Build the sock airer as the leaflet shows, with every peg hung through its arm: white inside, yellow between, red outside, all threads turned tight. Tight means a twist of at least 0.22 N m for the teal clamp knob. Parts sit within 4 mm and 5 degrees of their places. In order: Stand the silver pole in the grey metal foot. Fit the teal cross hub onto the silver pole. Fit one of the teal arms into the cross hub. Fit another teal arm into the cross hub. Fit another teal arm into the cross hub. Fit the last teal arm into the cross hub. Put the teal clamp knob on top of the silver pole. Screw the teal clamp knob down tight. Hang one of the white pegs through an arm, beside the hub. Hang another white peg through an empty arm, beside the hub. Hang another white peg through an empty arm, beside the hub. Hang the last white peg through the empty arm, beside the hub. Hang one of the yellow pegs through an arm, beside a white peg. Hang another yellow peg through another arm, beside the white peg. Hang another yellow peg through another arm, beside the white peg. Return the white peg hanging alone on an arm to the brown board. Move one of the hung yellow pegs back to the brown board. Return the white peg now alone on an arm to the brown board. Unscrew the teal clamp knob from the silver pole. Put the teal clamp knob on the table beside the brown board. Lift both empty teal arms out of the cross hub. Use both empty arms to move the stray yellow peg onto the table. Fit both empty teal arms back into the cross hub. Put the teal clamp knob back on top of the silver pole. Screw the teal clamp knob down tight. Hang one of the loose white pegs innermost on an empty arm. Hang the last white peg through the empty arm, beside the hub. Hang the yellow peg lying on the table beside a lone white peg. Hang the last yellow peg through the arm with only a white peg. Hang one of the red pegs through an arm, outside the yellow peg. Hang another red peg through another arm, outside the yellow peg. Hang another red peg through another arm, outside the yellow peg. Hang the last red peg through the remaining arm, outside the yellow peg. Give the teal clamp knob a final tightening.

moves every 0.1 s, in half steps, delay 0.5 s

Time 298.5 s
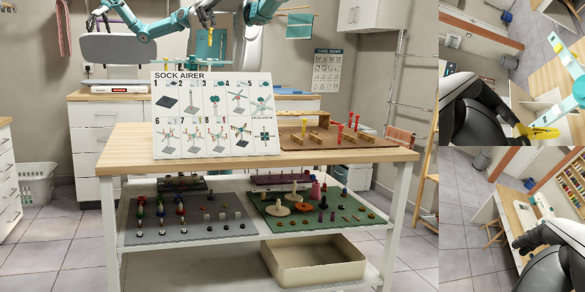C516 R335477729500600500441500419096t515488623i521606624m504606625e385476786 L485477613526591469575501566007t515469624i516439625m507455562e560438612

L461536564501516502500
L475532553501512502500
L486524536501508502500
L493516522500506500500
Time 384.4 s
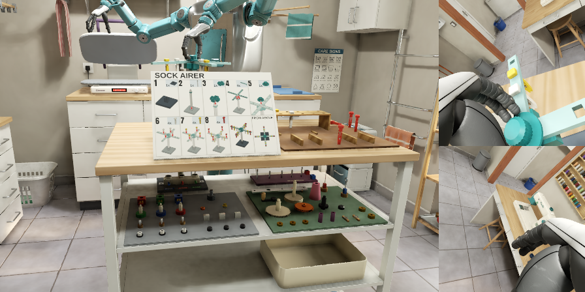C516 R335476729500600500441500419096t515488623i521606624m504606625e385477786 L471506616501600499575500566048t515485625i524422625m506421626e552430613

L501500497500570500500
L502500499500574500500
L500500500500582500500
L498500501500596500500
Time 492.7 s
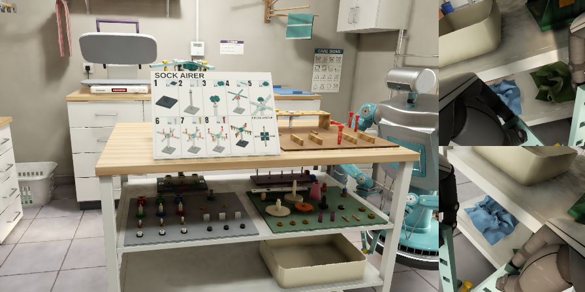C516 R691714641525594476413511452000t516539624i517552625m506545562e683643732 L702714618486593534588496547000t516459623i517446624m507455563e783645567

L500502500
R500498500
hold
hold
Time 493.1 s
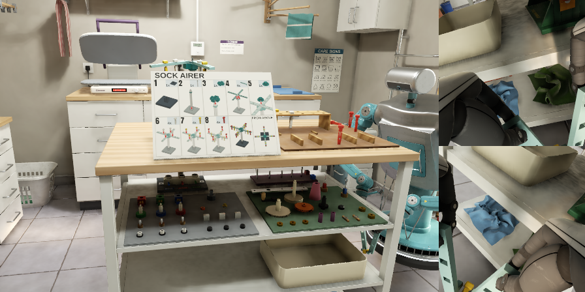C516 R691714641525594476413511452000t516540624i517552625m506545562e683643732 L702714618485592537588496547000t516459623i517446624m507455563e784644567

hold
R499494498e509500503 L498496501e507500507
R499484498e537496512 L497484499501500502500e525494527
R499468498e562486517 L497468499499500503500e539482544
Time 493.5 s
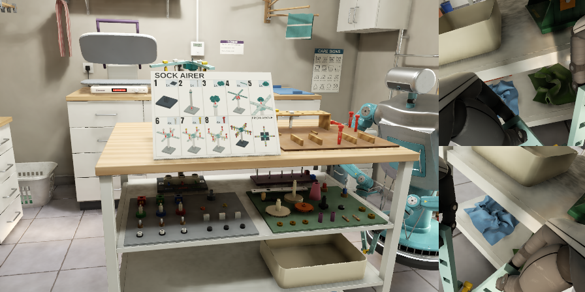C516 R691714641525594476413511452000t516540624i517552625m506545562e683643732 L702714618485592537588496547000t516459623i517446624m507455563e784644567

R500454500498500501500e569474516 L499456498e541470550
R498446501e567468513 L500446500e538466549
R499446498e559468509 L500444500e532464544
R500452500e548466504 L500452500t505474487i504523489e524464537
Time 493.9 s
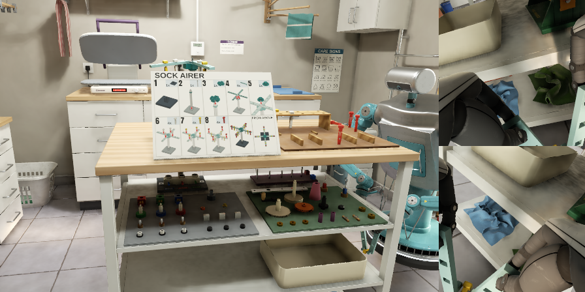C516 R691713641525594476413511452000t516540624i517552625m506545562e684643732 L702713618485592537588496547000t516459623i517446624m507455563e785644567

R500458500e539464500 L500458500e517464532
R500458500e538464499 L500458500e516462530
R500458500e537464497 L500458500e514462529
R503458501e539464498 L501458502e513462530
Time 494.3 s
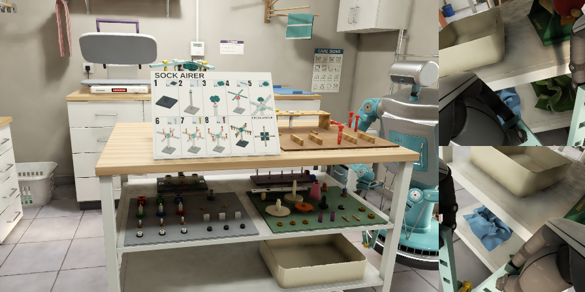C516 R690703641525594476413511452000t516540624i517552625m506545562e697638735 L702703618484592537588497547000t516459623i517446625m507455563e792639577

R503460501e540464495 L501458502e514462532
R503460501e543464493 L501460502e513464537
R501468502e544466490 L503470501e511464538
R503482501e544476487 L501482502e508474538
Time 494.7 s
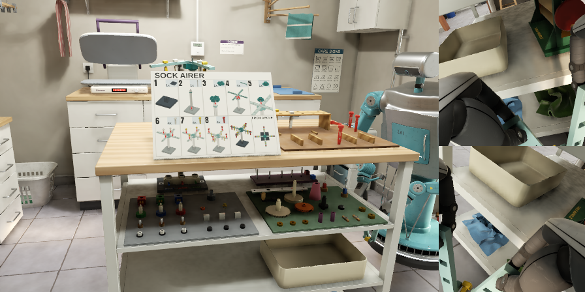C516 R690693640525594476413511452000t516540624i517552625m506545562e706631736 L702694618484592537588497547000t516459623i517446625m507455563e797631584

R503496501501500497500t504532483e534490489 L503496501502500499500e504488528
Re516500494 Le503500515
L500498500500498500500
hold
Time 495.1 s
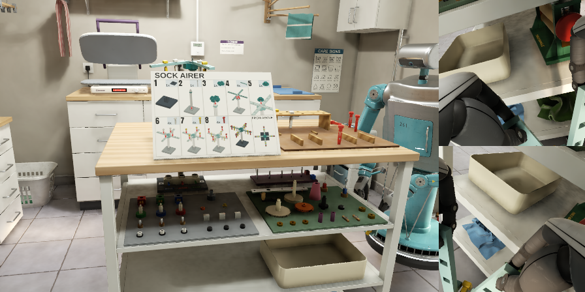C516 R691685641525594476413511452000t516540624i517552625m506545562e714623735 L702685618484592537588497547000t516459623i517446625m507455563e799623590

hold
hold
R498500501 L499500498
R496500501 L498498497
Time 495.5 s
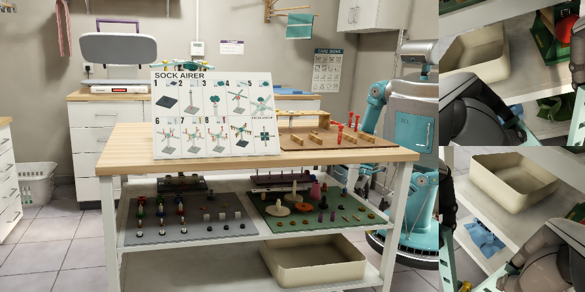C516 R691684641526594476413512452000t516540624i517552625m506545562e721620733 L702684618484591537588496547000t516459623i517446625m507455563e800620596

R493500500497500499500 L497498495503500501500
R493500500496500498500 L496498493504500502500
R488500501493502497500 L493498490505500504500
R484498498493502497500 L491498487505500504500
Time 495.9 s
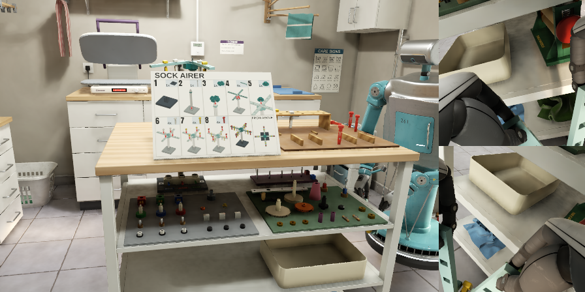C516 R691683641526594476413512452000t516540624i517552625m506545562e721620733 L702684618484592537588496548000t516459623i517446625m507455563e801620597

R483498499493500497500 L490500485508500504500
R480500499492500496500 L489500483509500503500
R477502501492500496500 L488500482509500503500
R477500501491500494500 L488498482509500506500
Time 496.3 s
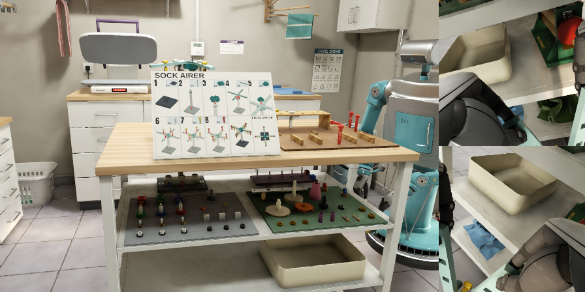C516 R690684641527593475413512452000t516540624i517552625m506545562e720620733 L702684617483591538588496548000t516459623i517446625m507455563e800620596

R477498498489500495500 L488498482509500506500
R478500500491500497500 L488500482508500504500
R481500501492500496500 L489500483508500504500
R483498499495500496500 L490500485507500503500
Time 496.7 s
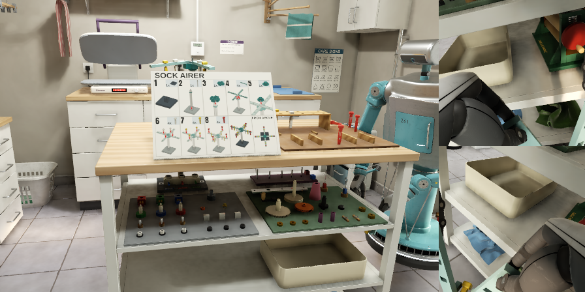C516 R686684641529591470413511452000t516540624i517552625m506545562e717620734 L699684614481588543588496547000t516459623i517446625m507455563e799620591

R488500501496500498500 L493500490507500503500
R491500501496500498500 L494500492
R494500499496500498500 L498500494
R496500498 L498498497501500502500
